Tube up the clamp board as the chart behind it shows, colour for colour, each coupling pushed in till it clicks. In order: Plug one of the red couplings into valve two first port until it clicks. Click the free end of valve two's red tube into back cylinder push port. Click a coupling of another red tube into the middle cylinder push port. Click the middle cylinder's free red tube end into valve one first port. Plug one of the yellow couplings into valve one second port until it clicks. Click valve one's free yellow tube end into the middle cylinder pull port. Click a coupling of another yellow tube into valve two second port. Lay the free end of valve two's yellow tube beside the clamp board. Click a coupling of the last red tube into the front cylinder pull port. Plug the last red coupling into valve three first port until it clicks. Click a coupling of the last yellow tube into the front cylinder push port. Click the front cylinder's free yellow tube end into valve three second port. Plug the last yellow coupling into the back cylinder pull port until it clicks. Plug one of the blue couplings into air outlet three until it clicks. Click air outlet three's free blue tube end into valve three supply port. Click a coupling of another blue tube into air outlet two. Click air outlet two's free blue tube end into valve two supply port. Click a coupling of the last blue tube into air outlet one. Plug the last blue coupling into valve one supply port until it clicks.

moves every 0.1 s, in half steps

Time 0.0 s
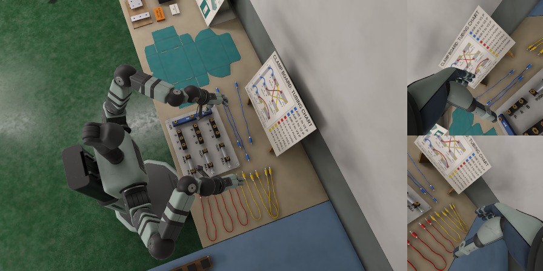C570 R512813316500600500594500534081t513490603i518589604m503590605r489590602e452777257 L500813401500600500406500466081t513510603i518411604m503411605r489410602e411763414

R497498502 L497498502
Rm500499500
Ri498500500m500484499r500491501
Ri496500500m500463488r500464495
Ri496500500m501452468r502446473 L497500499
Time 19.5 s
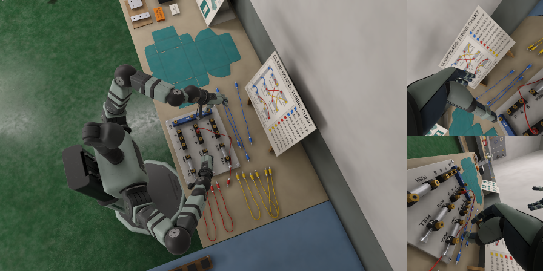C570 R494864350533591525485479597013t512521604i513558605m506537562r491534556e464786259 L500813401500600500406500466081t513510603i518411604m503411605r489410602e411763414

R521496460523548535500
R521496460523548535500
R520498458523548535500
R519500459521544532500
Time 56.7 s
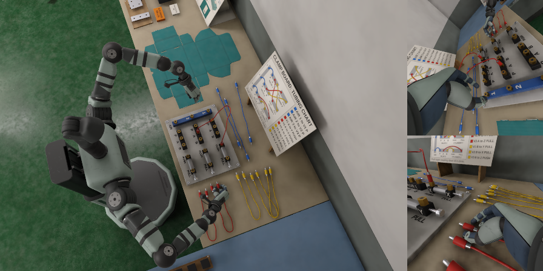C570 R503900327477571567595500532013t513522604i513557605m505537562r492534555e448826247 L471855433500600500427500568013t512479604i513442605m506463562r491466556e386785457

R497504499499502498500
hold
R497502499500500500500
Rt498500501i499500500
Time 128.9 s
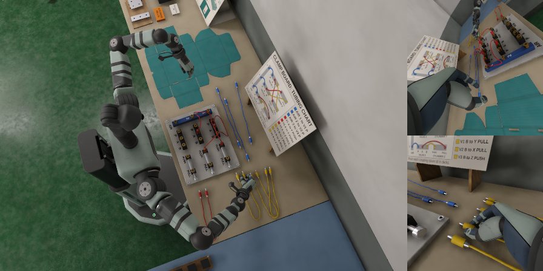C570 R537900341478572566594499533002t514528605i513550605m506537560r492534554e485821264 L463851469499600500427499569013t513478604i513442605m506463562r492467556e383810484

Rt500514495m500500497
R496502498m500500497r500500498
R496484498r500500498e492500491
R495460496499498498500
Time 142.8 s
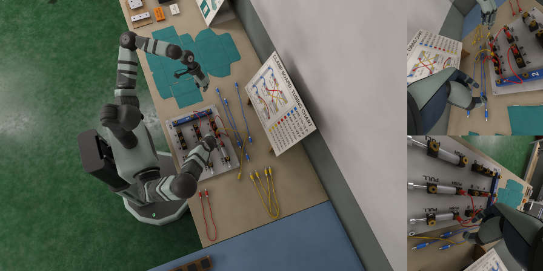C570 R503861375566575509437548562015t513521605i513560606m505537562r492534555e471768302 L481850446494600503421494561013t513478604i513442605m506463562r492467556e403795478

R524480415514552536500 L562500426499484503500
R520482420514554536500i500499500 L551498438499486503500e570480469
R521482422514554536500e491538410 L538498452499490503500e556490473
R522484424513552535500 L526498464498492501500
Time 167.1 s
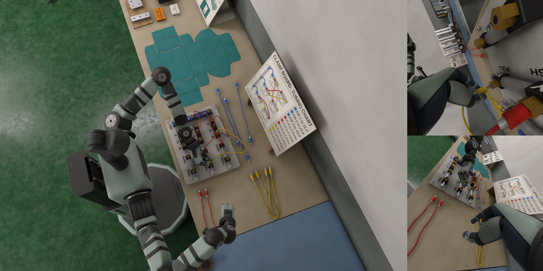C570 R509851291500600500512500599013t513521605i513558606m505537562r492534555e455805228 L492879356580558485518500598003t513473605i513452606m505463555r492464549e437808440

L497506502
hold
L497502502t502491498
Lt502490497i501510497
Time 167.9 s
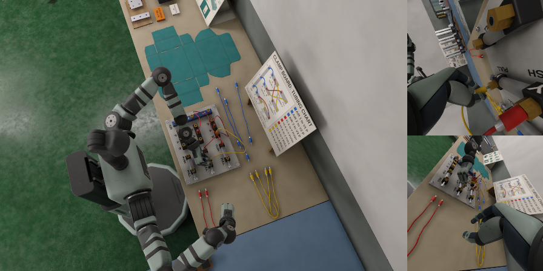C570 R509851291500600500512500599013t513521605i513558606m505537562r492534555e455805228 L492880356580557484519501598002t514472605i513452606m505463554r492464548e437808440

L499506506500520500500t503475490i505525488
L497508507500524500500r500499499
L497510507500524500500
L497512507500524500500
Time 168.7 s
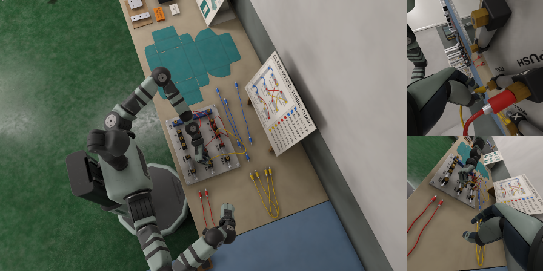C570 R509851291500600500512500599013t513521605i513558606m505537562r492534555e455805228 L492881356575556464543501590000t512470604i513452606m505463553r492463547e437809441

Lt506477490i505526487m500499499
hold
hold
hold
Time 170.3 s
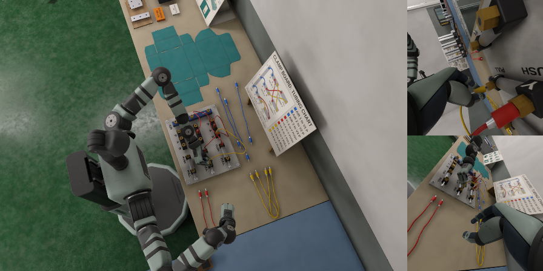C570 R509851291500600500512500599013t513521605i513558606m505537562r492534555e455805228 L492882356579557478526501597002t512471604i513451606m505462553r492463547e437810441

L498492501514502503500
L498482497530502506500t500501500
L497468492551502509500t500501500i500500499
L499460491564500511500t500503500i500498500
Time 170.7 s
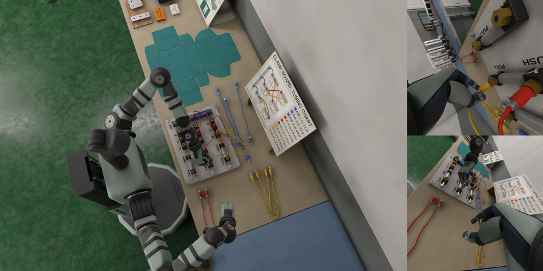C570 R509851291500600500512500599013t513521605i513558606m505537562r492534555e455805228 L492878356576565495528475593004t512472604i513450606m505462553r492463547e438796431

L498462494570498512500t500506500i499493499m500501502r500501502
L496472498564498511500t500507500i499492499m500501503r500502505
L497482502549498509500t500505500i499495499m500501506r500502505
L496492505530500506500i500498500m500500503r500502506
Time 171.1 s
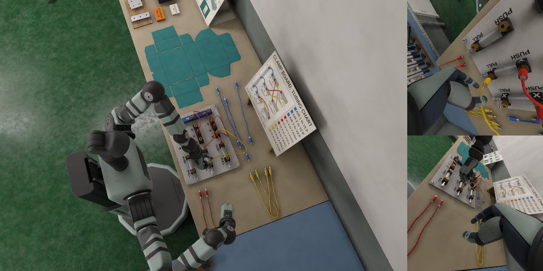C570 R509851290500600500512500599013t513521605i513558606m505537562r492534555e455805228 L491873356571566524530441575014t512479604i512442605m505463557r492466552e436776404

L496496505m500502504r500501504
L497498502503500501500m500501504
Lt500499500
Lr500500501
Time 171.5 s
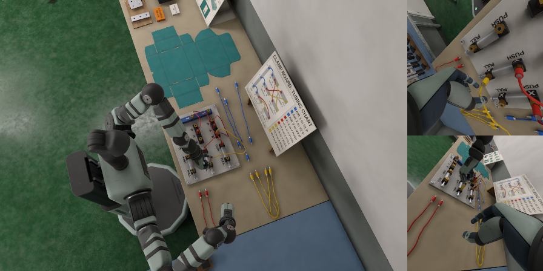C570 R509851291500600500512500599013t513521605i513558606m505537562r492534555e455805229 L491873357570566526530439573013t512479604i513442605m505464561r492466555e436775400

Lm500499502
hold
hold
hold
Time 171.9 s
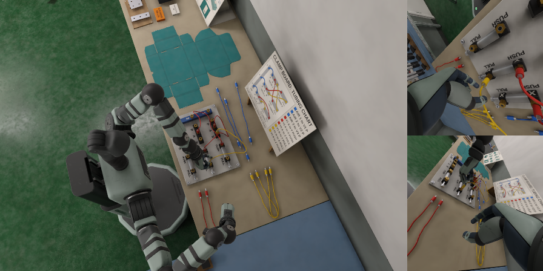C570 R509851291500600500512500599013t513521605i513558606m505537562r492534555e455805228 L491873357570566526530439573013t512478604i513442605m506463562r492466555e436775400

L499504506
L499510510
L499512510
L498512504
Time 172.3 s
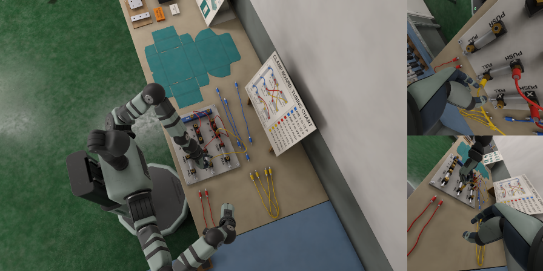C570 R509851291500600500512500599013t513521605i513558606m505537562r492534555e455805228 L491874358570566526530439573012t512478604i513443605m506463562r492466555e437776401

L496510498
L495514496
L495516496
L496516498i499493502
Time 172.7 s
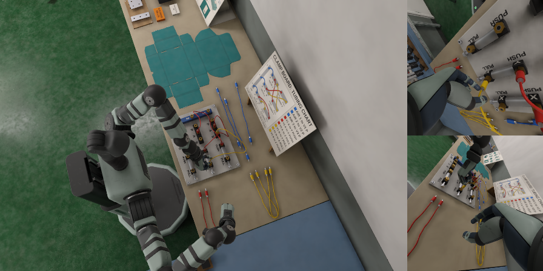C570 R509851291500600500512500599013t513521605i513558606m505537562r492534555e455805228 L491876356571566526530439573008t512478604i514452603m506463562r492466555e438777399

L497516499i499490502e512514497
L497516502i498486503e513514498
L498518504i498483503e511512498
L498518504i498480504e509512496
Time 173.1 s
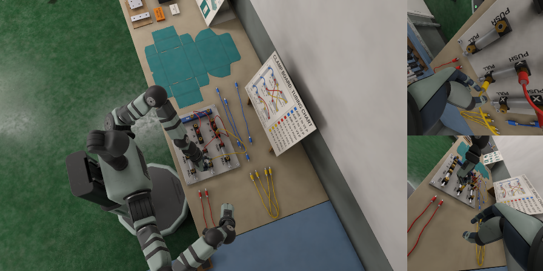C570 R509851291500600500512500599013t513521605i513558606m505537562r492534555e455805229 L491877355571566526530439573007t512478604i514454602m506463562r492466555e439778399

L497518507i498478504
L497518507i498475505
L498520508i498472505
L498522508502500503500t501500500i498470504
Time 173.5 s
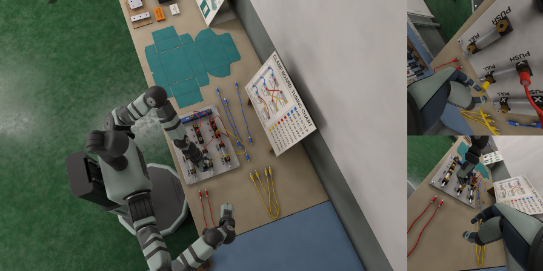C570 R509851291500600500512500599013t513521605i513558606m505537562r492534555e455805229 L491878355571565526530439573008t512478604i514452603m506463562r492466555e440779399

L498524511i497468504
L498522508i498468502
Li498466502
Li498464502
L498522508t499500500i498463502
Li498461501
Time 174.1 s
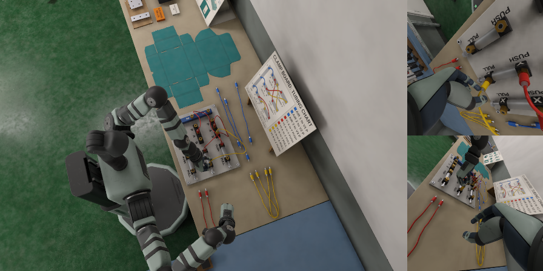C570 R509851291500600500512500599013t513521605i513558606m505537562r492534555e455805229 L491878355571565526530439573008t513478604i514452603m506463562r492466555e440779399

R503500505 L497518509i498460501
R515506516500504500500 L485498510501500502500i498459500
R530514531499510503500e525494517 L472472511498500501500
R542520546501518504500e541496526 L465446523494494502500i500490498
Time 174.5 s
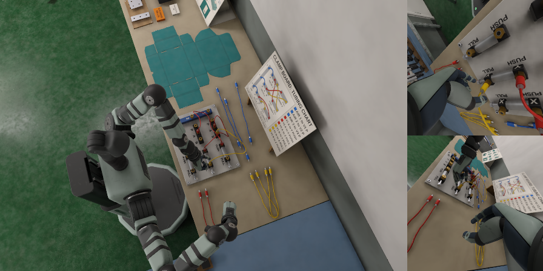C570 R513853294499600500516500599013t513521605i513558606m505537562r492534555e458804231 L488876357571566525530439574026t512478604i511416605m505463562r492466555e437777401

R550522558502528506500e546492534 L460430541491484504500i501521501
R555526567507542510500 L462438570484472508500i501527501
R558528567510552512500 L470452589477460515500i501520500
R558528560515556516500 L479470588472452519500
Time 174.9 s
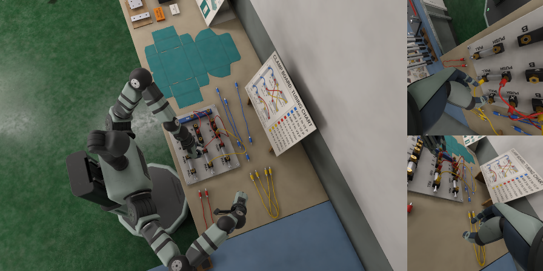C570 R525859307492600505543499590013t513521605i513558606m505537562r492534555e468802239 L481863371561574530518451585015t512478604i512439606m506463562r492466555e422770418

R553528552521556517500 L482482579469448518500
R546526542526554519500 L484486568469448518500
R541526538529552519500 L484486560469450518500
R540532539531550522500 L486486559469450518500e459532565
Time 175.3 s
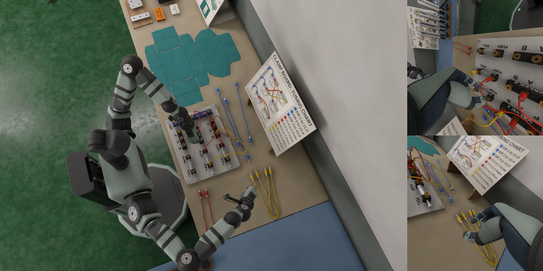C570 R536865318483595527576495565013t513521605i513558606m505537562r492534555e474806243 L477860386537588529487473596013t512478604i513443606m506463562r492466555e411775434

R538538540534546523500 L487488561470448520500e457534559
R540554539534544523500 L486490566470448520500
R538568537531540522500 L484488570470450517500
R531568532525530517500 L480486580470450517500
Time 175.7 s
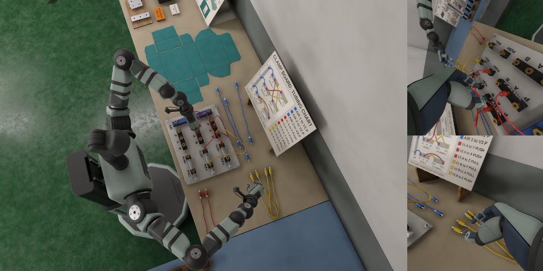C570 R545876327481582555593498535013t513521605i513558606m505537562r492534555e480815247 L473857400515597518453491588013t512478604i513443606m506463562r492466555e400783447

R522566526518522512500 L477486589470452517500
R513552516 L476486585478464514500
R504538507503504501500 L478488576485474510500
R500520500 L483490559492484505500
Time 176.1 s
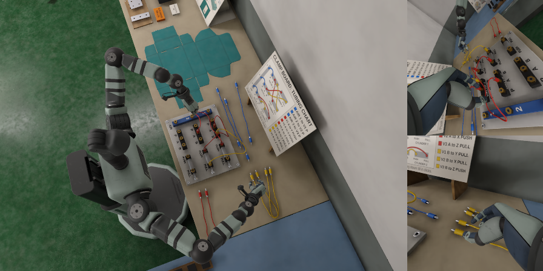C570 R549887331483576563597500526013t513521605i513558606m505537562r492534555e484822252 L469855416502600503432499573013t512478604i513443606m506463562r492466555e386791454

L487492539495492503500
L493496519499496503500
L497498507
hold
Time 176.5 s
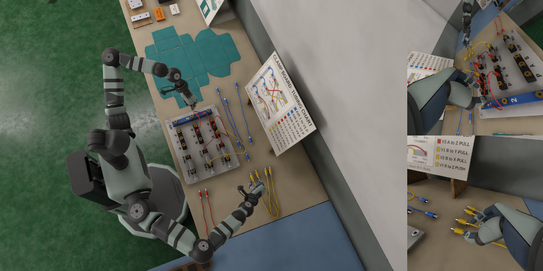C570 R549889331483576563597500525013t513521605i513558606m505537562r492534555e484822252 L467854423500600500427500569013t512478604i513443606m506463562r492466555e383793455

hold
hold
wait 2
L498500497
hold
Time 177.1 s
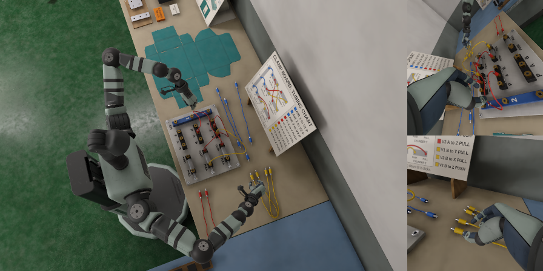C570 R549889331483576563597500525013t513521605i513558606m505537562r492534555e484822252 L467854423500600500427500569013t512478604i513443606m506463562r492466555e383793455

L499498498
hold
hold
R495510518503492501500
R492524532508486502500
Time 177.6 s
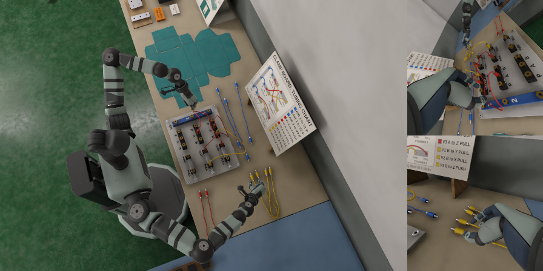C570 R548890332482575563596500528013t513521605i513558606m505537562r492534555e485823253 L467853423500600500427500569013t512478604i513443606m506463562r492466555e383793455

R495536532508484502500
R495544522506488501500
R494540513503494501500
R495528503503498501500
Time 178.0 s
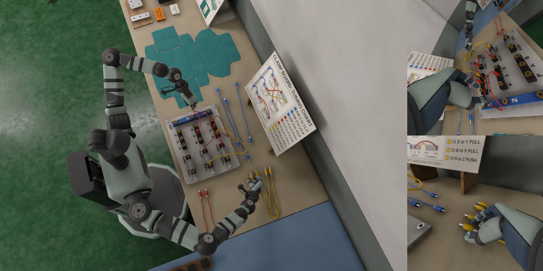C570 R547898338475572564593500536013t513521605i513558606m505537562r492534555e488829258 L467854423500600500427500569013t512478604i513443606m506463562r492466555e383793455

R497512499
hold
hold
hold
R499506498t499503500i500496500
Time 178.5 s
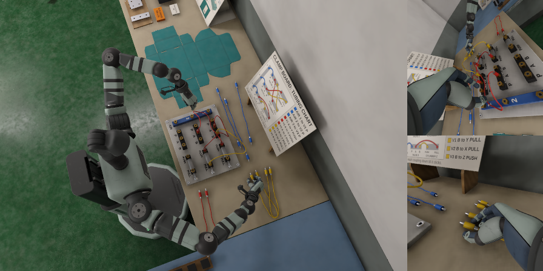C570 R547900338475572565593500536013t513521605i513557606m505537562r492534555e489830259 L467854423500600500427500569013t512478604i513443606m506463562r492466555e384793455

R499508498t499505500i500494500
hold
Rt499505500i500493500
Rt499505500i500492500
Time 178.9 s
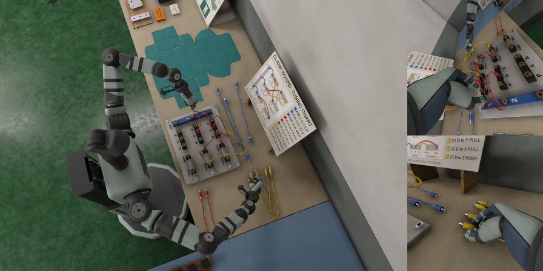C570 R548900338475572565593499536008t514525605i513554606m505537562r492534555e489830259 L467854423500600500427500569013t512478604i513443606m506463562r492466555e384793455

Rt499505500i501492499
Rt499505500i501490499
Rt499503499i501492498
Rt499508497i501488496m500500498r500500499
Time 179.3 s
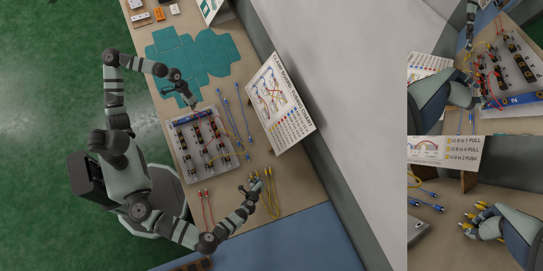C570 R548899338475571565593499536003t514528605i514551607m505537562r492534555e489830259 L467854423500600500427500569013t512478604i513443606m506463562r492466555e384793455

Rt500512495i502483493m500500497r500500497
Rt500514495
R493508497m500500497
R493504497r500500498
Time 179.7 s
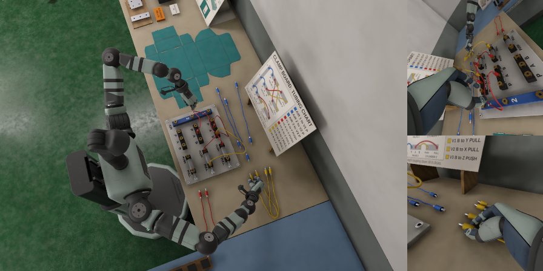C570 R548899338475571565593499536003t514528605i513549606m505537559r492534553e489830259 L467854423500600500427500569013t512478604i513443606m506463562r492466555e384793455

R493486497m500500497r500500498
R495460496
R500432493499498498500t500512496i502487495m500500497r500500498
R504420488498498497500t500508498i501491498r500500498
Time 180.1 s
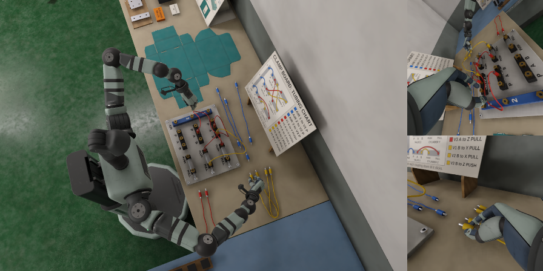C570 R547894338475572565593500536003t513528605i513549606m505537557r492534551e487825257 L467854423500600500427500569013t512478604i513443606m506463562r492466555e383793455

R506416484495498496500t500507498i501493498m500500498r500501498
R507418481495496496500t501508498
R507418478497496495500r500501500e485466484
R510420475497496495500e487472487
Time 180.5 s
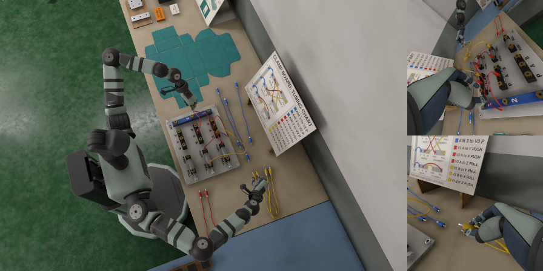C570 R549874334476574562592498539003t513527605i513549606m505537555r492535549e484816253 L467854423500600500427500569013t512478604i513443606m506463562r492466555e383793455

R512424471497496495500
R516426466496496493500
R519432456496494493500
R523436451496494493500
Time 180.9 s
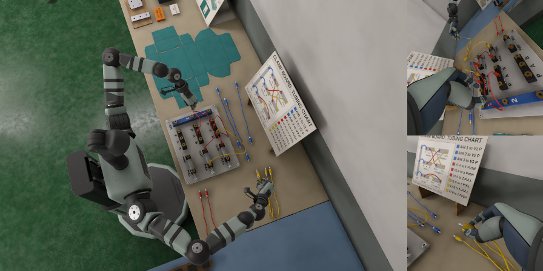C570 R552860327477577560591495541003t513527605i513549606m505537555r492535549e481810251 L467853423500600500427500569013t512478604i513443606m506463562r492466555e383793455

R524440449495494492500
R523438451495494492500
R518430462493494490500
R510426472493494490500
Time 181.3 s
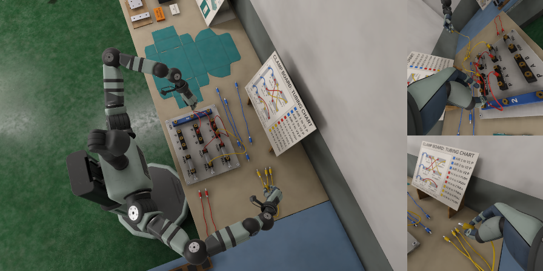C570 R559845316480581555588491546003t513527605i513549606m505537555r492535549e480804252 L467853423500600500427500569013t512478604i513443606m506463562r492466555e383793455

R505420482493494490500
R502420489491492489500
R500416493491492489500
R499416496492492488500
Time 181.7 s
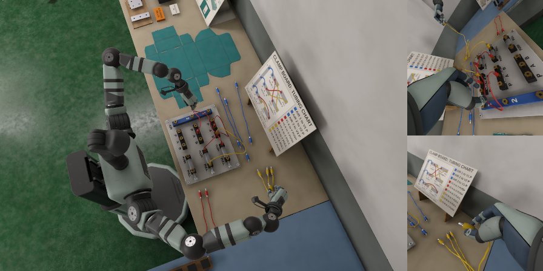C570 R560827312483585550585487551003t513527605i513549606m505537555r492535549e478795256 L467853423500600500427500569013t512478604i513443606m506463562r492466555e383793455

R498416497491492487500
R498416497490490485500
R498418497491490487500
R498418497490490485500
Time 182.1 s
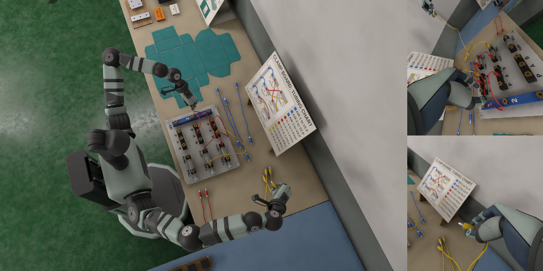C570 R560809311489590543579482558003t513527605i513549606m505537555r492535549e477787264 L467853423500600500427500569013t512478604i513443606m506463562r492466555e383793455

R498418497490490485500
R493418497489488483500
R486426497489488483500
R476432496490488485500
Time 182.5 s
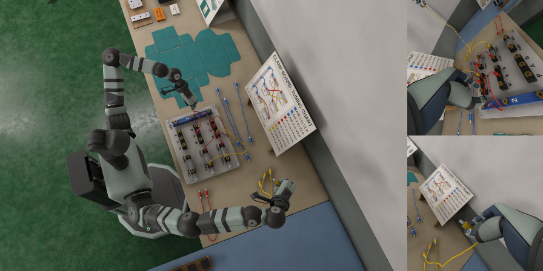C570 R560791311497594535571478566003t513527605i513549606m505537555r492535549e477782275 L467854423500600500427500569013t512478604i513443606m506463562r492466555e383793455

R465442494490490485500t502509497i502491497
R458454494490490485500t502511497i502490497r500501499
R470474494t501509497i501491497m500500499
Rt501508498i501493498
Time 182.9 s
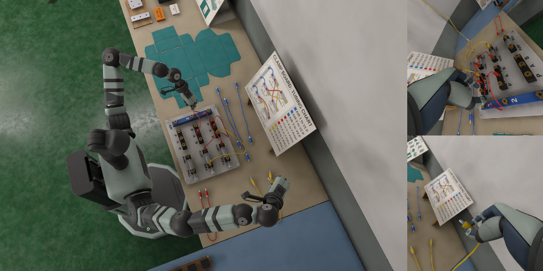C570 R553781309504596529564475572003t514528605i514549606m505537555r492536548e471776274 L467853423500600500427500569013t512478604i513443606m506463562r492466555e383793455

R500502500500500500500m501500500
Rm500500501r500499501
hold
R486498497499498498500
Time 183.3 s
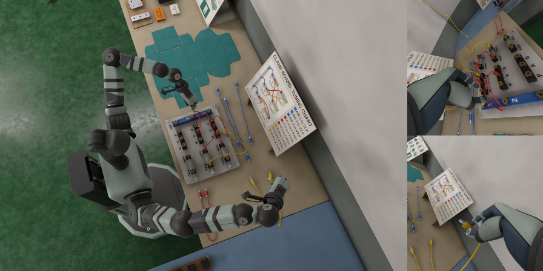C570 R554782310504596529564476572003t514528605i514549606m506537555r492535549e471776274 L467854423499600500427500569013t512478604i513443606m506463562r492466555e384793455

R456504495495496492500e464480464
R426514493488492486500
R406518492485488481500i501492497
R403520494487486480500t501510497i501490497
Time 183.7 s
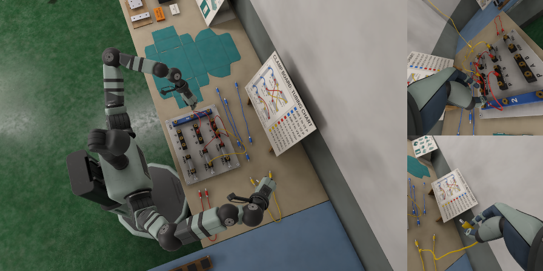C570 R541784308511597523558475578003t514528605i514549606m505537555r492535549e458772260 L467854423500600500427500569013t512478604i513443606m506463562r492466555e383793455

R409524500487484480500t501511496i501489496m500500499r500501499e455520424
R414526504485486481500t501512496i501488496m500500498e488542431
R416532510485486481500t501513495i502487495r500501498e502552437
R416540517484484479500t501515495i502486495e503554446
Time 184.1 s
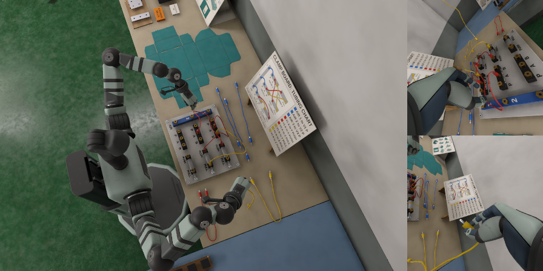C570 R522791309524596515545476586003t514528604i513549606m505537554r492536548e453779244 L467854423500600500427500569013t512478604i513443606m506463562r492466555e384792455

R421552537486484478500m500501499e513550461
R432562556486482478500t501514496e525542479
R445570569484482479500e535532499
R455574577484484479500e540518514
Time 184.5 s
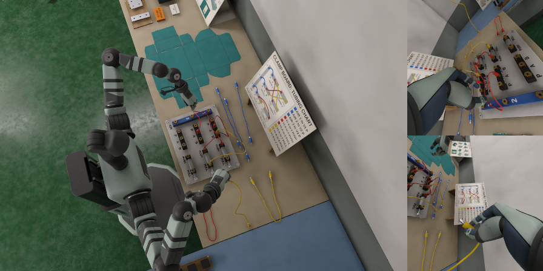C570 R508803320539592508530480593003t514528605i513549606m505538553r492536547e457789239 L467853423500600500427500569013t512478604i513443606m506463562r492466555e384793455

R460574581487484480500t500512496i502487496e534502523
R461572580490484480500t500508497i501491497e528488532
R460572578489486483500t500507498i501492498m500499501
R462572577490488485500r500500501
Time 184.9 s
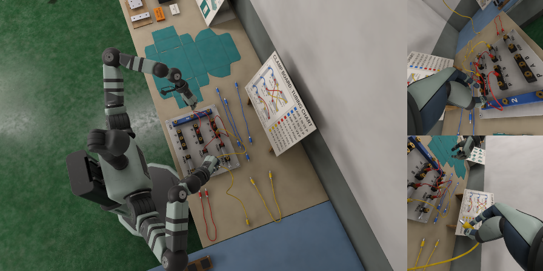C570 R501819338551586504517486597003t514528605i513549606m505538553r492536547e464786246 L467854423500600500427500569013t512478604i513443606m506463562r492466555e384792455

R463574579490488485500i501493498m500499502
R465572578491488487500r500499502
R465572578492490488500
R464572576494492487500m500500501e533476620
